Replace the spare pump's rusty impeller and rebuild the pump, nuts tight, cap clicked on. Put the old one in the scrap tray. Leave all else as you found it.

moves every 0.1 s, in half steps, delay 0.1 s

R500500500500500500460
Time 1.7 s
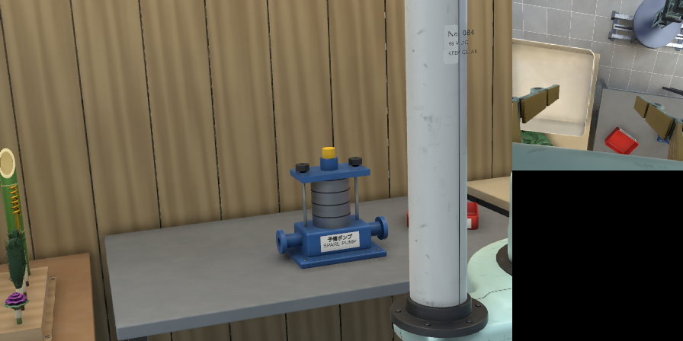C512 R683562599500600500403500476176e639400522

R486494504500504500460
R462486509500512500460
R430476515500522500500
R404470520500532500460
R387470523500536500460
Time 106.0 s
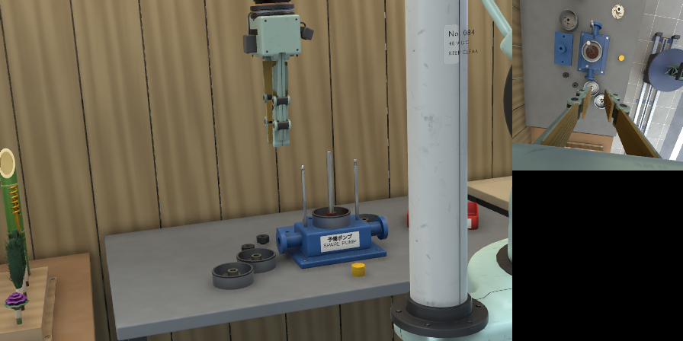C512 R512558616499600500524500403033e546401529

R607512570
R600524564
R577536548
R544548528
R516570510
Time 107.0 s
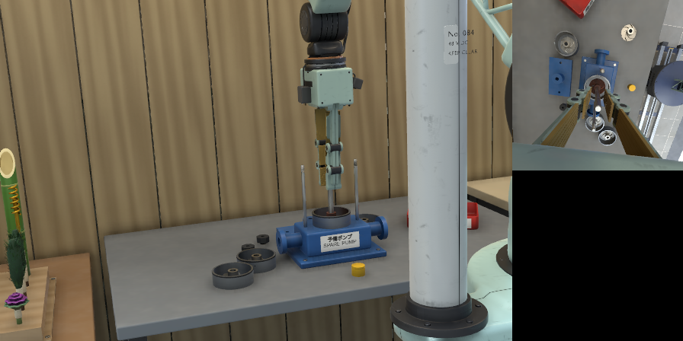C512 R538593632500600499524499403033e557423554

R499570498
R500544500
R500522500502500499478
R500508500
hold
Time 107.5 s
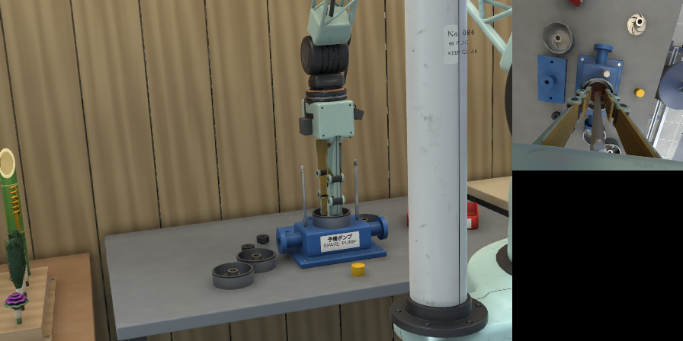C512 R538604632500600499524499403028e555429559

hold
hold
hold
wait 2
R500482500
R500460500
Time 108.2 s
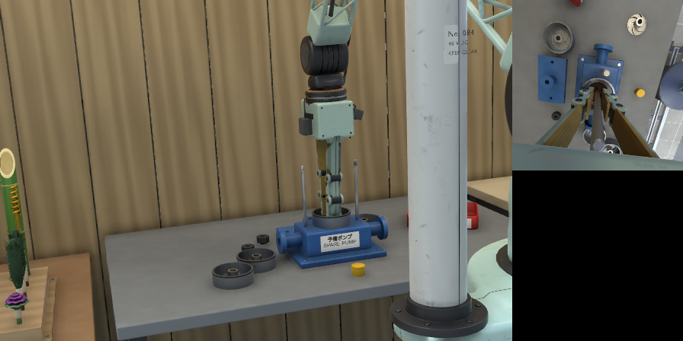C512 R538604632500600499524499403021e555429559

R500422500
R500394500500500500500
R500374500
R499368498
R500378500
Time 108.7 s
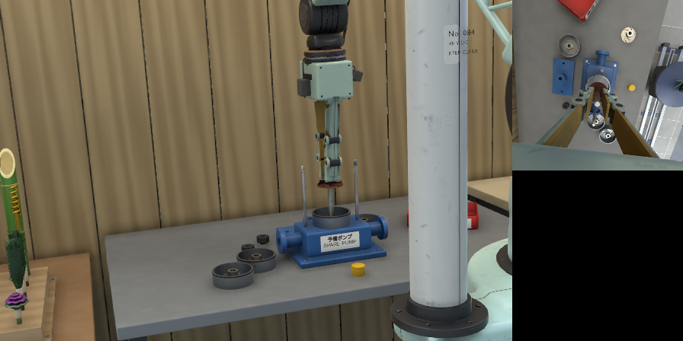C512 R538580632500600501524501403021e558416549

R503388501
R512416508
R528442518
R559462537
R587472555
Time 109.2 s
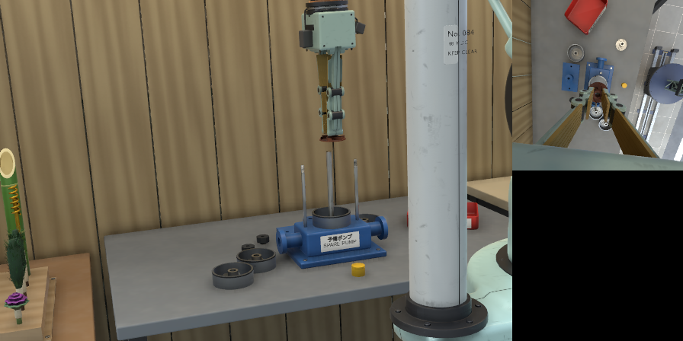C512 R544556636501600500524500403021e564405540

R607482565
R613492569
R616500570
R616504570
R613510569
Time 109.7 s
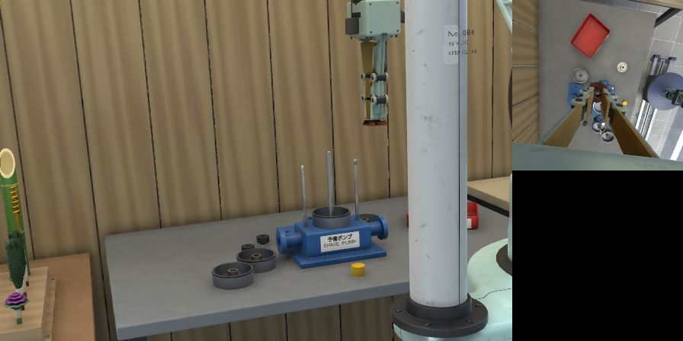C512 R570553651499600499524499403021e577411548

R612520567
R610534566
R605548566
R596566561
R586584553
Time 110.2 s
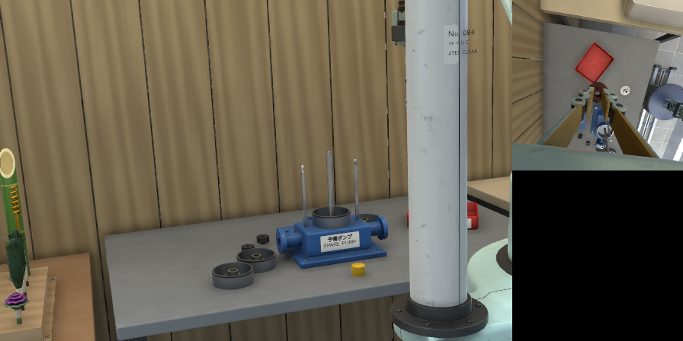C512 R598561668499600498524498403021e592426561

R568604542
R550618532
R529628520
R513630509
R503622501
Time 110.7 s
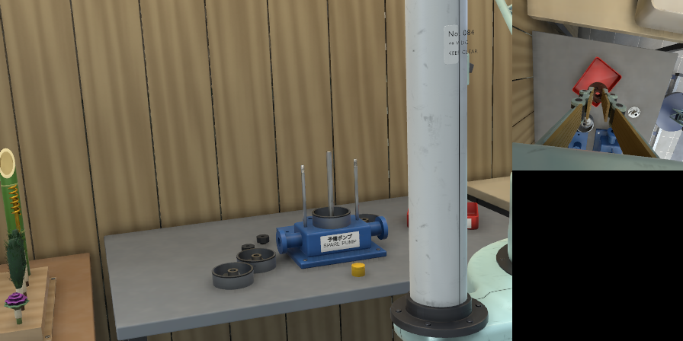C512 R613593677499600498524499403021e602451575

R497606499
R497572499
R496540500
R497514499
hold
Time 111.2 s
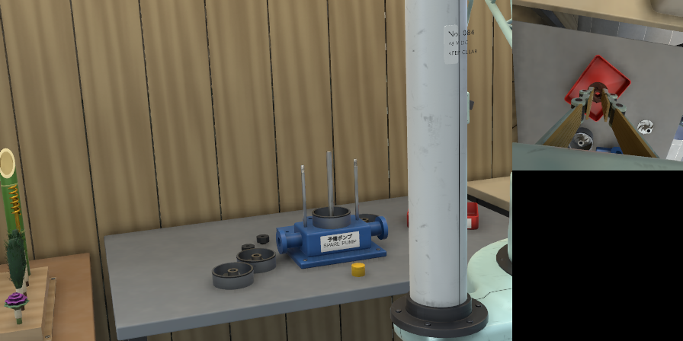C512 R613610677500600500524500403021e602460579

hold
hold
R500518500
R500538500
R500554500
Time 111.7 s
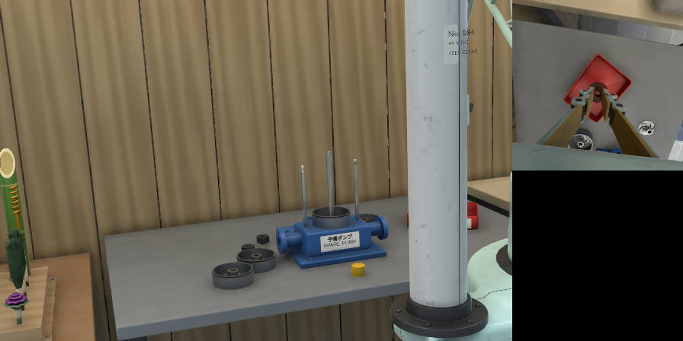C512 R613612677500600500524500403021e602460580

R500550500
R500538500
R500522500
R500508500
hold
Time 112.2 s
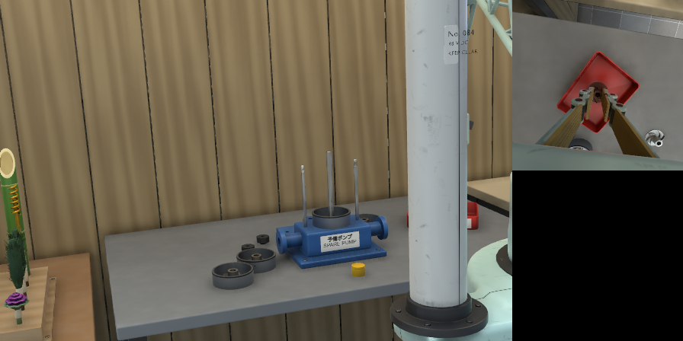C512 R613622677500600500524500403021e603468582

hold
R499502498500500500517
hold
hold
R500502500
hold
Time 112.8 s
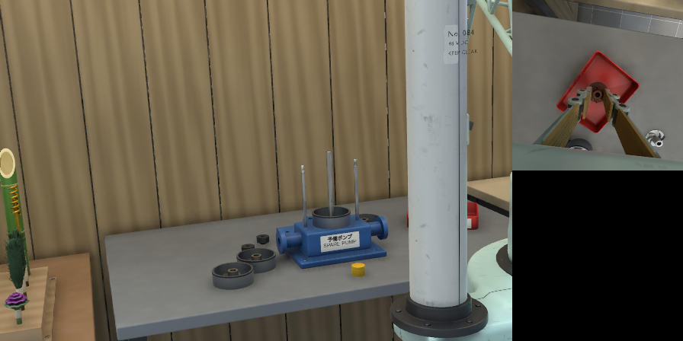C512 R613622677500600500524500403038e603467582

hold
R500488500
R500464500
R497444493500500500504
R493436481
R485444454
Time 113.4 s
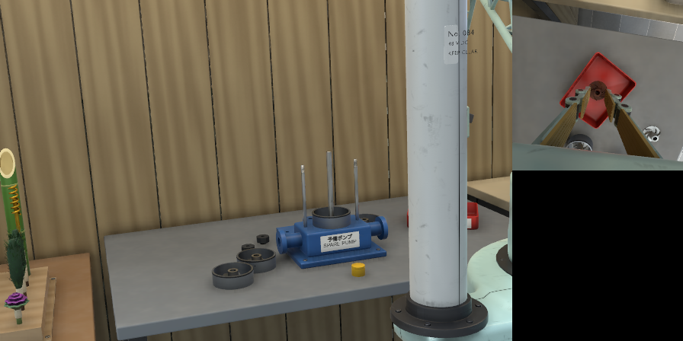C512 R612614676500600500524500403042e602459579

R476454423
R468466398
R464480389
R464492384
R462500383
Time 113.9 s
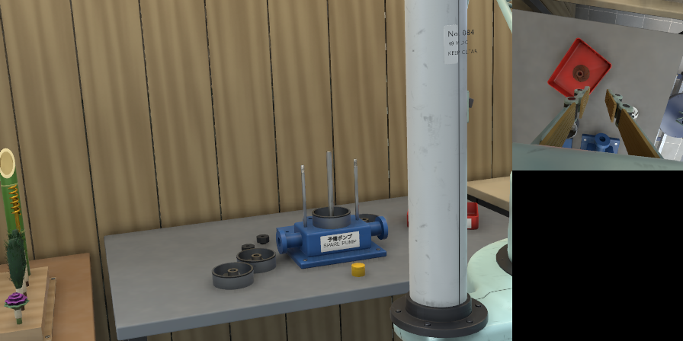C512 R605605653501600502524502403042e597435567

R462506383
R463512387
R471522403
R478530429
R486534460
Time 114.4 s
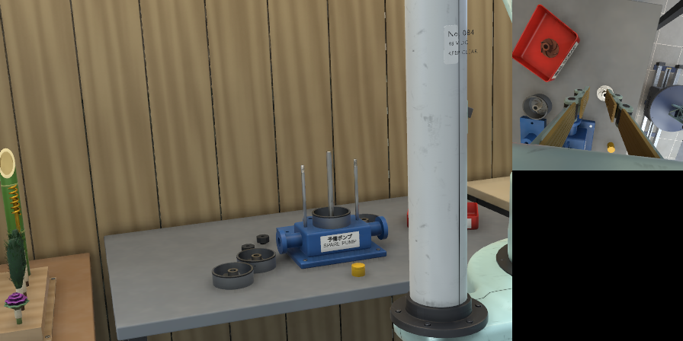C512 R596608625501600502524502403042e592425559

R495530485
R499518498
hold
R500502500
hold
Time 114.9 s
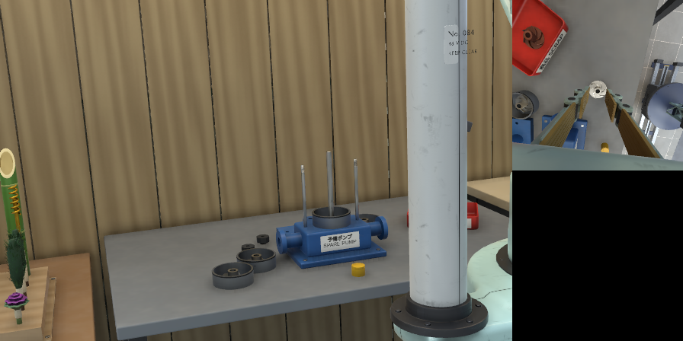C512 R595613622500600500524500403042e592427561

hold
hold
R497526499
R497548499
R497552499
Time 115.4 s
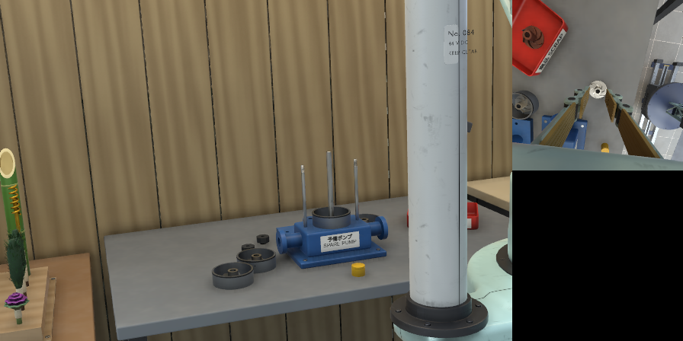C512 R595615622500600500524500403042e592428562

R500534500
R500516500
hold
hold
R500500500500500500469
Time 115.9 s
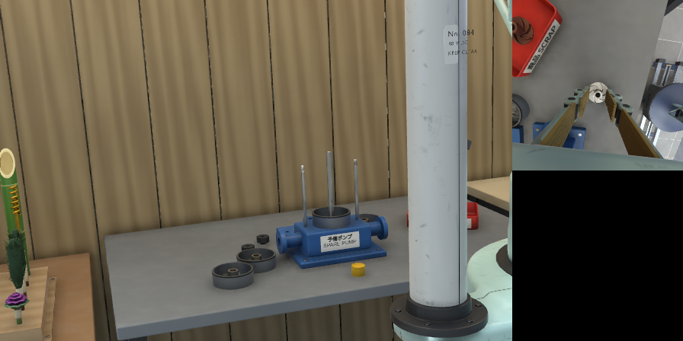C512 R594623622500600500524500403042e592434566

hold
hold
hold
hold
hold
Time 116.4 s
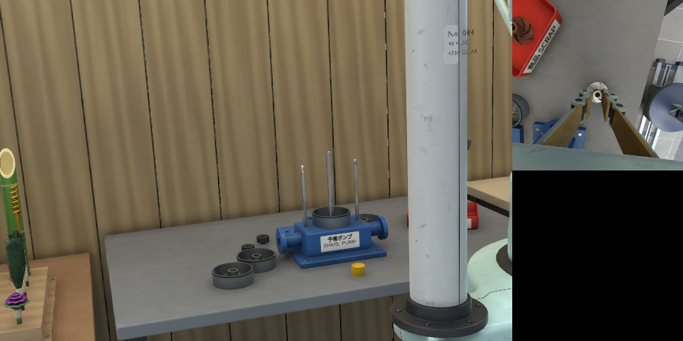C512 R594623622500600500524500403021e592434566

hold
hold
R500478500
R500452500
R500414500
R498392501
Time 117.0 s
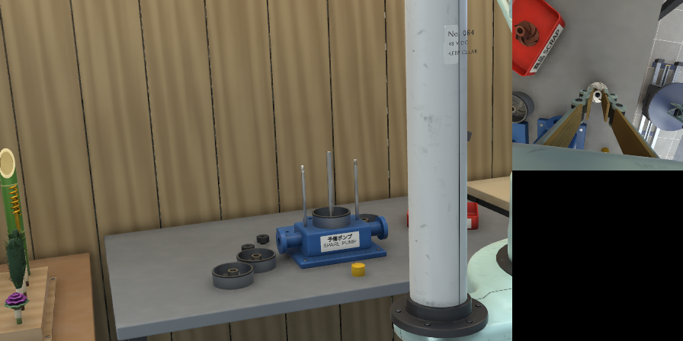C512 R594616622500600500524500403020e592431564

R494374501
R486370504
R478372506
R469372505
R457378507
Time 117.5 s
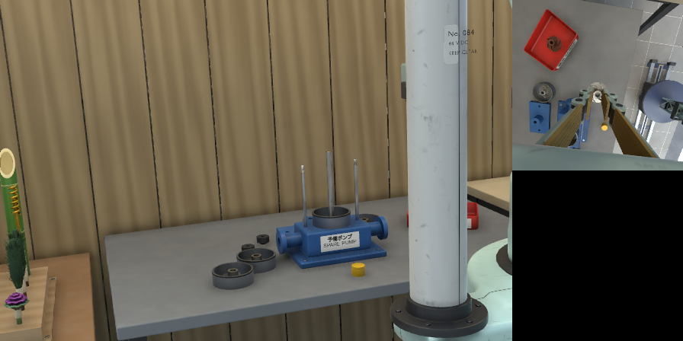C512 R590581622500600500524500403020e589407544

R441384512
R422400516498500501500
R405418518
R388446521
R376468522
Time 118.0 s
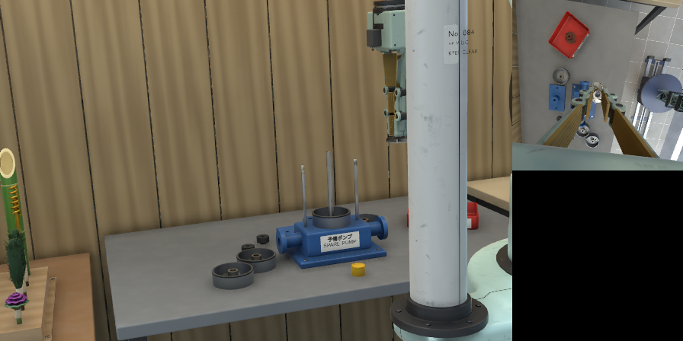C512 R572558626501600500524500403020e580399535

R370490523
R374506523
R392524519
R416534514
R451532509
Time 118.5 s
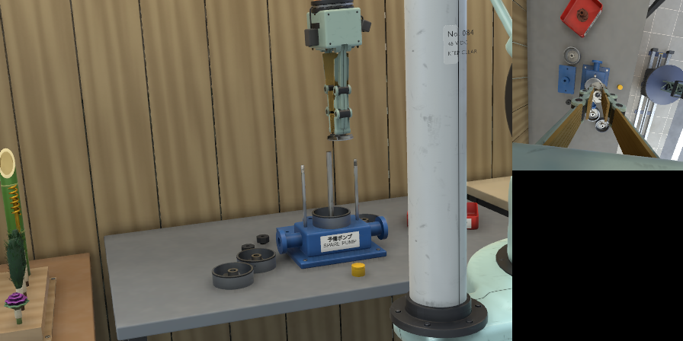C512 R540559631502600499524499403020e561405539

R482526504
R498514501
hold
hold
hold
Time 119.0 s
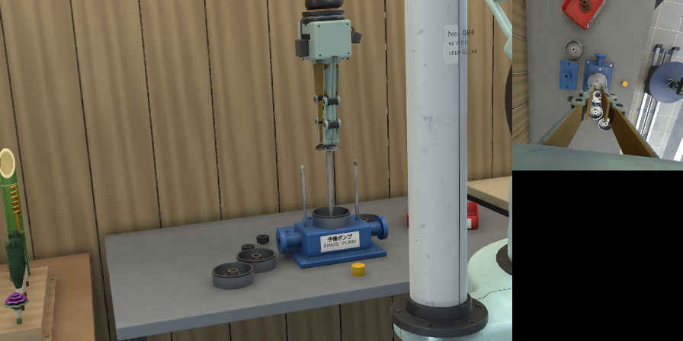C512 R538562632500600500524500403020e560407540

R499506503
R499512503
R499514503
R500512500
R500508500
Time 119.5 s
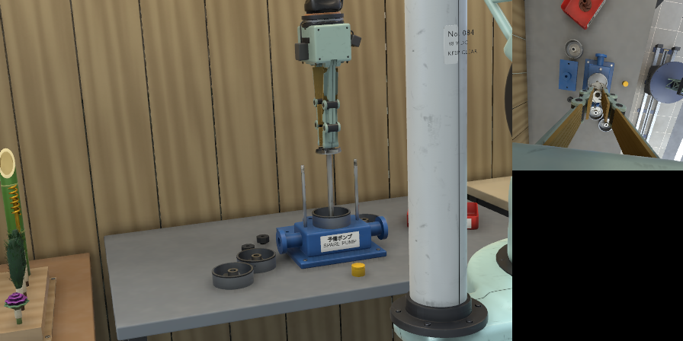C512 R537565632500600500524500403020e560408541

hold
hold
hold
R500524500
R500552500
R500582500
